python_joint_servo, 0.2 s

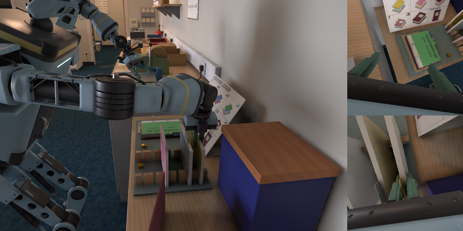R joints 113 24 -98 60 -79 75 -56, 642 -172 142, 0 17 -98, 100 0 0, 10. L joints 19 132 -19 128 -26 7 -45, 458 373 265, 56 -32 -76, -50 -86 0, 110. Torso joints 407. Base. Camera 445 -911 591, 13 90 -41, 99 -14 1
right.servo_j([1.978, 0.423, -1.713, 1.049, -1.387, 1.300, -0.977])
right.gripper.move(0.010)
left.servo_j([0.326, 2.309, -0.333, 2.232, -0.446, 0.124, -0.784])
left.gripper.move(0.110)
torso.move(0.407)
base.move(0.000, 0.000, 0.000)

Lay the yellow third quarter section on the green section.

right.servo_j([2.038, 0.427, -1.737, 1.064, -1.339, 1.327, -0.972])
right.gripper.move(0.000)
left.servo_j([0.325, 2.309, -0.334, 2.233, -0.446, 0.124, -0.784])
